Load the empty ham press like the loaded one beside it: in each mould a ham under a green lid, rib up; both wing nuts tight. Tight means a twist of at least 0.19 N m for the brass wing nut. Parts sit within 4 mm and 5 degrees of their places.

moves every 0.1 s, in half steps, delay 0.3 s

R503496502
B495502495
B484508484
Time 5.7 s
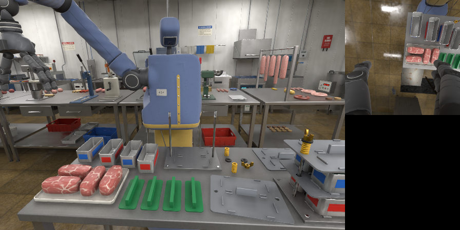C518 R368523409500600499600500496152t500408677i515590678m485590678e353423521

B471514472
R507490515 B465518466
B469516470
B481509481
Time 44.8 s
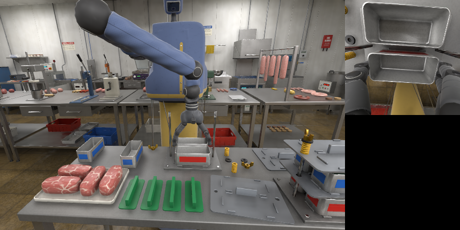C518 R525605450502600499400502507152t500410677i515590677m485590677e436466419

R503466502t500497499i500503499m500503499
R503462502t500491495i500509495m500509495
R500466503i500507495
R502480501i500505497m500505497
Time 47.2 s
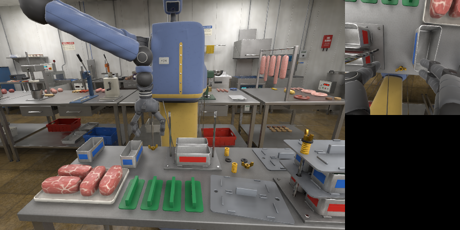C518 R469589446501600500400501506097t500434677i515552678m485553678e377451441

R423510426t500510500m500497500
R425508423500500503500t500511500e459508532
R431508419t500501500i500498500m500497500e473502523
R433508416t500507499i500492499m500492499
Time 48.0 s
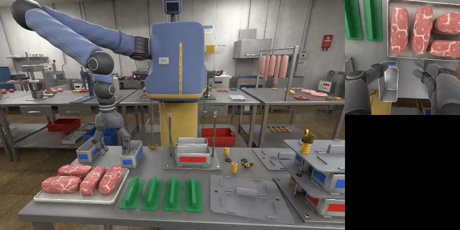C518 R435594413500600501400500506062t500454677i515539678m485538678e354454457

R460522443e490550497
R475524467e488550499
R491516486
hold
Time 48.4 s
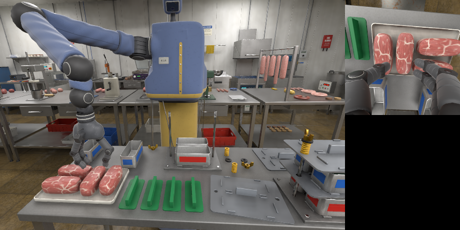C518 R422598396500600501400500506060t500457676i515540678m485540678e353457458

hold
R503496502499500502500
hold
R503508502
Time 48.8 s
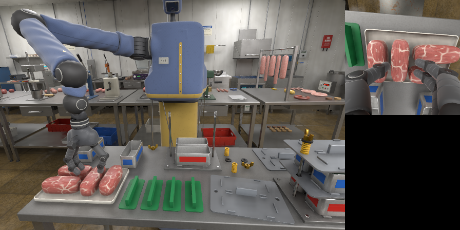C518 R420602392499600500400499506061t500457677i515541678m485541678e351463458

R505520504499500502500
R505522504
R500518503
R485510504
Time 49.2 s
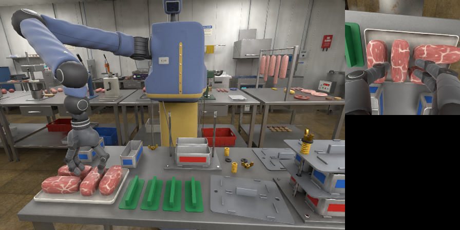C518 R420603393499600500400499506061t500457677i515541678m485541678e351464457

R472504504i500502501
R482516504i500505502
R498528503t500501500i500511502
R503528502i500515503
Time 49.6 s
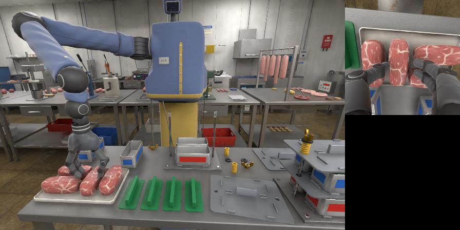C518 R418606393498600499400498506058t500456677i515533676m485541678e350466458

Rt500502500i500518504
Ri500521505
R495518504i500524506
R495516504i500526506
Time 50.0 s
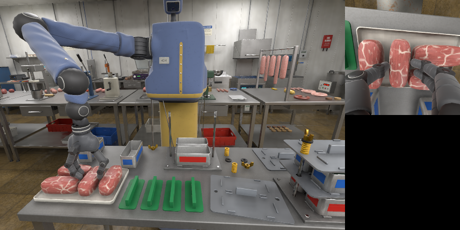C518 R418608393497600498400497506056t500456677i515529674m485541678e351467457

R495502504i500529506
R494486505i500531506
R494474505i500531504
R498470506t500499500i500526501e493486510
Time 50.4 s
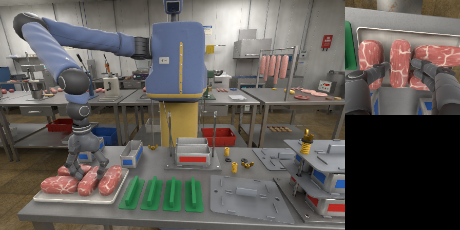C518 R418608392497600498400497506056t500457677i515531675m485541678e352467456

R501478506e500488503
Rt500499500i500497499
Rt500499500i500483498
Ri500481498
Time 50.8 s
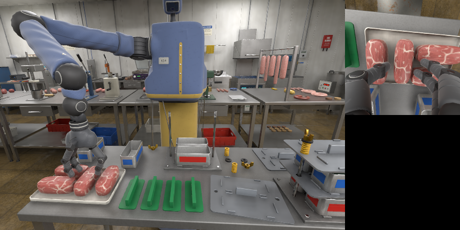C518 R417603393498600499400498506071t500458677i515562680m485541678e350464458

hold
Ri500494499
R502486501i500497500
R503466502
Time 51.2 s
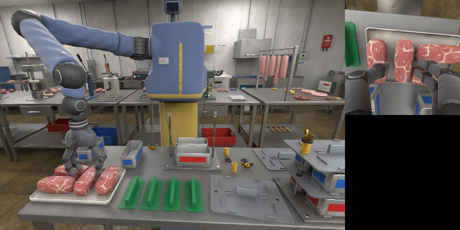C518 R417603393498600500400498506063t500457676i515544678m485541678e350464458

R506458502
R509468504
R512484504
R516496499500502500500
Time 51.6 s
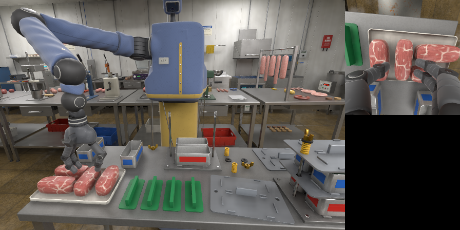C518 R417599393498600499400498506061t500457677i515542678m485541678e350462459

R514512498
R508528499
R504528501501500498500
R503514502
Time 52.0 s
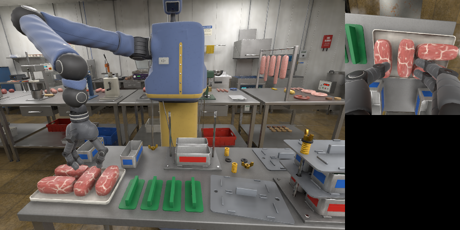C518 R420597393498600500400498507061t500457677i515541678m485541678e351461459

hold
hold
hold
hold
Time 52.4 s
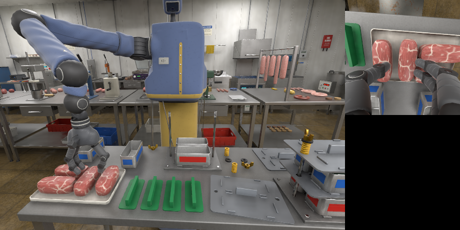C518 R420601393499600500400499507061t500457677i515541678m485541678e351464458

R502476501
R502460501
R499464502
R495482504
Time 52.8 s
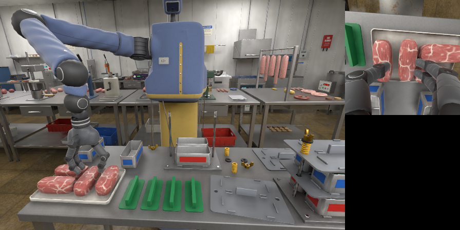C518 R420600393499600500400499507061t500457677i515541678m485541678e351463458

R486498502
R480510500500502503500
R484524501e500510497
R492530501
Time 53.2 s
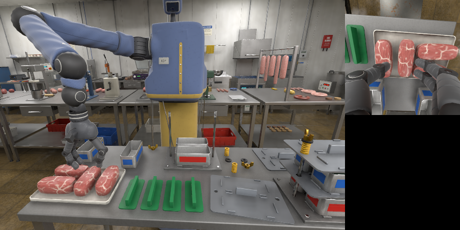C518 R418595393499600500400499507061t500457677i515541678m485541678e349461460

R498522503
hold
hold
hold
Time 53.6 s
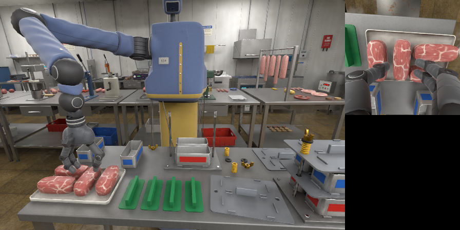C518 R416601393498600501400498508061t500457677i515541678m485541678e350462459

hold
hold
R502498501
R499500502498500499500
R496502502
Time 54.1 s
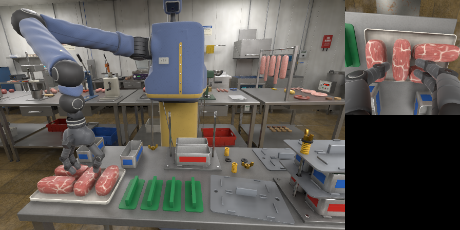C518 R415601393498600500400498508061t500457677i515541678m485541678e349463459

R495504504
R498504503
R500506503
R502508501
R502510501
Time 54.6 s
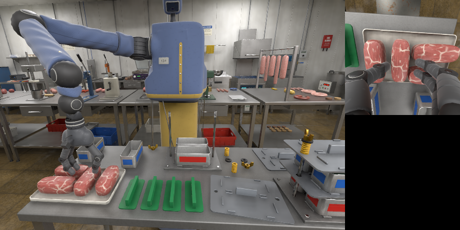C518 R414602393499600500400499508061t500457677i515541678m485541678e348464460

R503508502
R503508502
R502496501
hold
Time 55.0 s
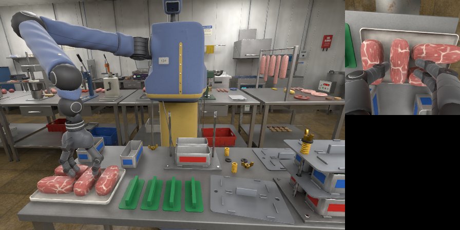C518 R414605393499600500400499508061t500457677i515541678m485541678e348465460

hold
R503498502
hold
hold
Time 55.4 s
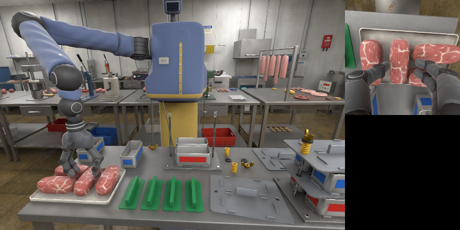C518 R414605393498600500400498508061t500457677i515541678m485541678e348465460

R495500504
R485500504
R478500503
R478500503i500503500
R485500504i500503501
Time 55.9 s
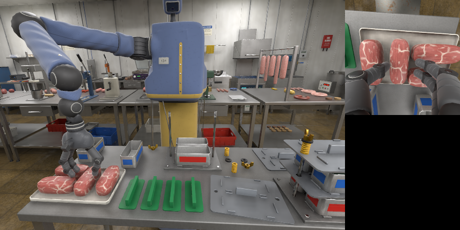C518 R413605393499600500400499508061t500457677i515540678m485541678e347465461

Ri500504501
hold
Ri500505501
R504502501t500502500
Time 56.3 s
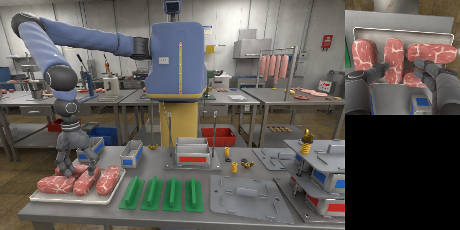C518 R409605393499600499400499508062t500456677i515539677m485541678e346466463

R524512501
R543522499503500500500i500505501
R538528499i500501502
R519534501i500492502
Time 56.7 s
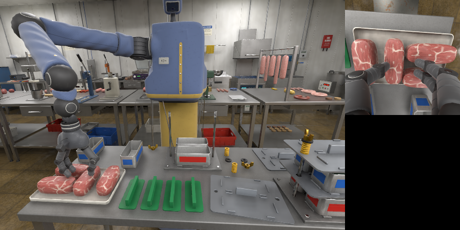C518 R411605393498600499400498508062t500458676i515544677m485541678e347466462

R502532504t500499500i500485502
R494530505i500480503
R495532504i500478503
R499534504i500477503
